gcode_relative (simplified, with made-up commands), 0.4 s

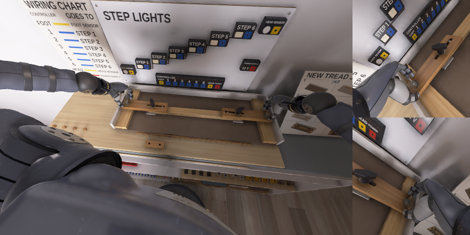R 637 -204 965, 0 0 -100, 96 29 0, 44, tips 15 17 124, 23 76 126, 6 76 125, -10 40 66, -21 40 59. L 397 458 965, 0 0 -100, -100 1 0, 44, tips 15 -17 124, 24 -76 125, 6 -76 125, -10 -40 66, -21 -39 60. Base. Head 26 56. Camera 113 32 1470, 50 25 -83, 44 -90 0

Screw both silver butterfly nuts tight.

T1 G91 G1 X-0.5 Y-0.7 Z-1.0 A-0.3 B0.3 C27.8 S44.0
T2 G91 G1 X1.5 Y0.6 Z0.0 A-0.2 B-0.2 C28.9 S44.1
